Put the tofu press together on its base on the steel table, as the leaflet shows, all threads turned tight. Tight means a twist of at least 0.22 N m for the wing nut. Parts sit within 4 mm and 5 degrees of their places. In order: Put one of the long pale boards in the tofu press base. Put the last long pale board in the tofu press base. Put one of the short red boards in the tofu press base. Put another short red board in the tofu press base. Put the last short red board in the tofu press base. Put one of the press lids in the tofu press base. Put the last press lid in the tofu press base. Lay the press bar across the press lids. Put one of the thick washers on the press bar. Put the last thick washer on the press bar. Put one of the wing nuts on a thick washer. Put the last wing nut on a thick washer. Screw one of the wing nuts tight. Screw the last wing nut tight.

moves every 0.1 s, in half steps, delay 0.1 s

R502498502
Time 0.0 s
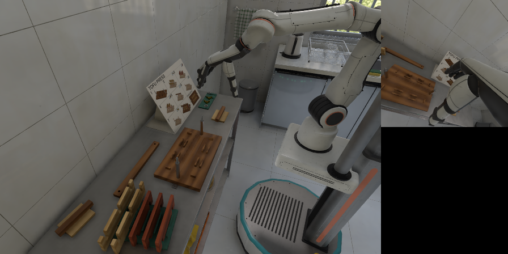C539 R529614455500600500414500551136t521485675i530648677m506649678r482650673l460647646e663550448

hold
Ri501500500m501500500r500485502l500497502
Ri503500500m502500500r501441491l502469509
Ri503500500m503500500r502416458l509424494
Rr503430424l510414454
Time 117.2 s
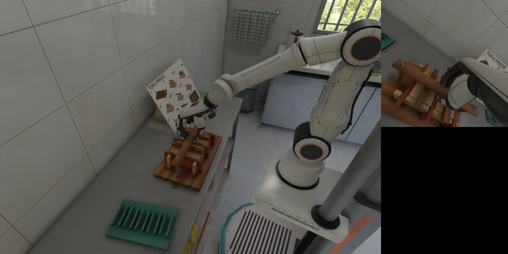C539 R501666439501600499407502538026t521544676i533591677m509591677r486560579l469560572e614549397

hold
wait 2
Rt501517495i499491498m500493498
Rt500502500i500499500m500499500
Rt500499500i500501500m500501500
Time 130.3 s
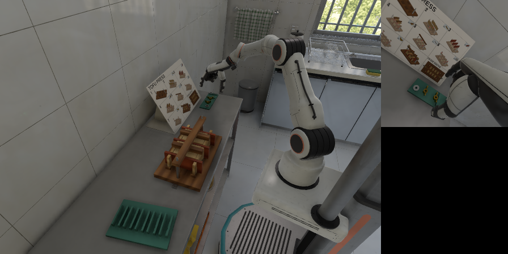C539 R535672566491599504407490534074t522503677i522636678m509562605r486557594l470555585e596578462

R498506488500494498500t500514499i500487500
R498508488500494498500t500511496i500488500
R496508489498494498500t500509493i500487495
R495508487498492498500t501508487i500488488
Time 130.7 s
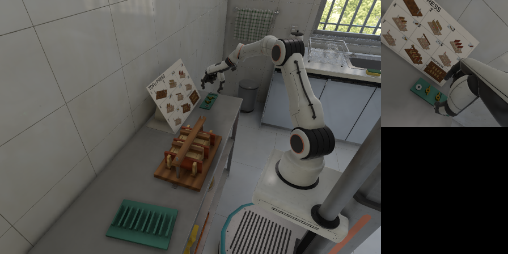C539 R534674565492600503405491531049t521520675i521619678m509562605r486557594l470555585e596579463

R495510487500492498500t501507485i501488481
R495510485500492498500t500503492i502489484
R495510483500492498500t501506492i502490491
R495510483500492498500t502508495i501497498
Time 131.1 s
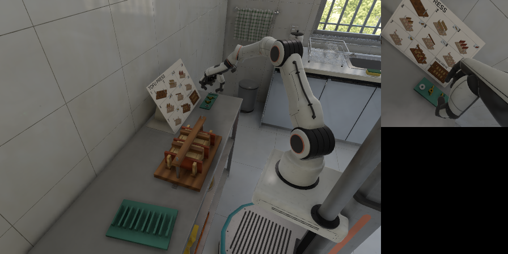C539 R533677562493600502403493525031t522529660i523601659m509562605r486557594l470555585e595580464

R495512483500490498500t501504495i500497499
R495512485500490498500i500499500
R495512485500492498500t500500499
R495512485497492496500t500503500i500499500
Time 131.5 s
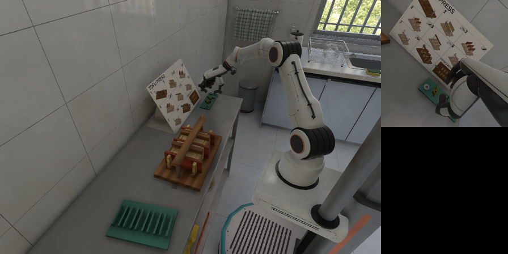C539 R532680559495600501402495518023t523535654i524596656m509561605r486557594l470555585e594581464

R495512485499490496500i500498499r500500499l500500499
R495512485500490498500t501505499i501496498m500500497r500501496l500501497
R495510483500492498500t501500500i500499500m500501500r500500499l501500500
R495512485500492498500t500500501i500501501m500500501r500500501l501500501
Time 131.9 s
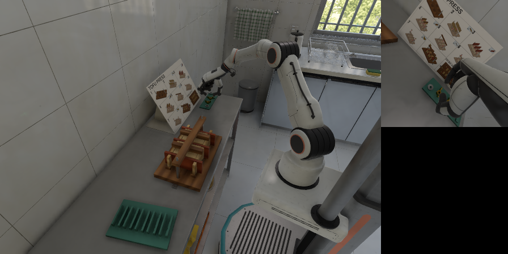C539 R531683556497600500401497512019t524538654i524594656m509561605r486557593l469556584e593582465

R495512487500494498500t500499501
R498516488500494498500m500500501
R498516488500494498500
R498516490
